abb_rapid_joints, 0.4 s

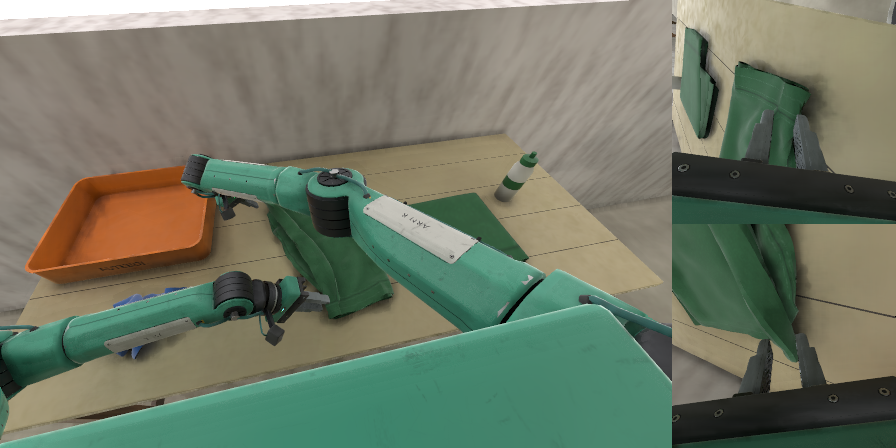R joints 74 -22 -94 31 -129 91 -135, 709 107 74, 28 -45 -85, -14 85 -50, 25. L joints 45 41 -86 124 -122 36 86, 359 -26 54, 0 -79 -62, -15 61 -78, 22. Torso joints 673. Base. Head -12 52. Camera 129 -13 657, 60 -13 -79, -21 -98 0
T_ROB_R: MoveAbsJ [74.0,-21.9,-94.2,30.7,-128.8,91.4,-135.3], vmax, fine, tool0;
T_ROB_R: g_MoveTo 24.7;
T_ROB_L: MoveAbsJ [45.5,41.5,-86.0,124.4,-122.0,36.3,86.2], vmax, fine, tool0;
T_ROB_L: g_MoveTo 21.6;
Set_torso [673.1];
Set_base [0.0,0.0,0.0];
Set_head [-12.0,51.9];

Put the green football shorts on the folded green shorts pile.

T_ROB_R: MoveAbsJ [75.8,-16.8,-92.0,39.4,-127.1,93.6,-131.7], vmax, fine, tool0;
T_ROB_L: MoveAbsJ [49.0,40.5,-84.9,126.6,-122.1,45.0,90.9], vmax, fine, tool0;
Set_base [0.0,0.1,0.0];
